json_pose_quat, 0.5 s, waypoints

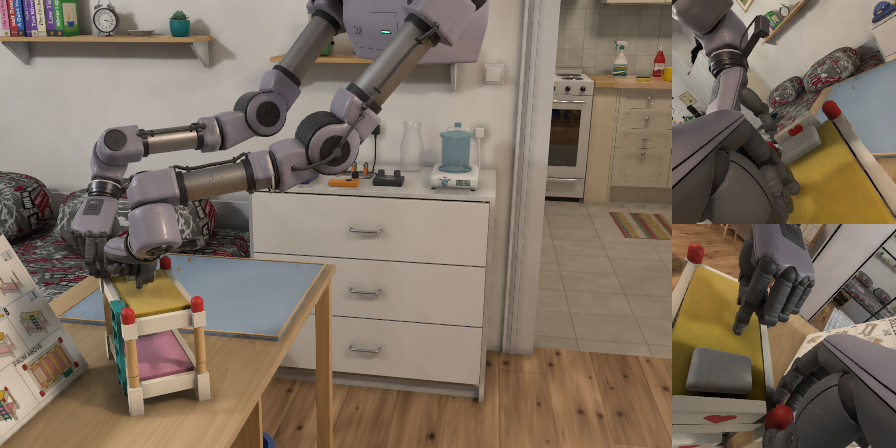R 608 -99 190, 1 0 -100, 47 88 0, 24, tips 15 27 124, 22 66 125, 5 67 125, -12 42 57, -28 39 52. L 566 8 188, 6 -34 -94, -16 92 -34, 0, tips 21 -44 80, 21 -50 125, 5 -44 75, -11 -40 66, -27 -37 60. Base. Camera 736 1325 679, -38 -88 -28, -92 40 0
{"right": {"position": [0.608, -0.099, 0.190], "rotation": [0.002, 0.244, 0.970, 0.002], "gripper": 0.024, "thumb": [0.015, 0.027, 0.124], "index": [0.022, 0.066, 0.125], "middle": [0.005, 0.067, 0.125], "ring": [-0.012, 0.042, 0.057], "little": [-0.028, 0.039, 0.052]}, "left": {"position": [0.566, 0.008, 0.188], "rotation": [0.016, -0.085, 0.981, -0.174], "gripper": 0.000, "thumb": [0.021, -0.044, 0.080], "index": [0.021, -0.050, 0.125], "middle": [0.005, -0.044, 0.075], "ring": [-0.011, -0.040, 0.066], "little": [-0.027, -0.037, 0.060]}, "base": [0.000, 0.000, 0.000]}

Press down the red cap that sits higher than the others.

{"right": {"position": [0.607, -0.099, 0.190], "rotation": [0.002, 0.244, 0.970, 0.001], "gripper": 0.033, "thumb": [0.015, 0.022, 0.125], "index": [0.022, 0.071, 0.125], "middle": [0.005, 0.071, 0.125], "ring": [-0.011, 0.041, 0.065], "little": [-0.027, 0.038, 0.059]}, "left": {"position": [0.567, 0.006, 0.191], "rotation": [0.017, -0.085, 0.981, -0.173], "thumb": [0.021, -0.044, 0.081], "index": [0.021, -0.048, 0.125], "middle": [0.005, -0.044, 0.074], "ring": [-0.012, -0.039, 0.067]}}
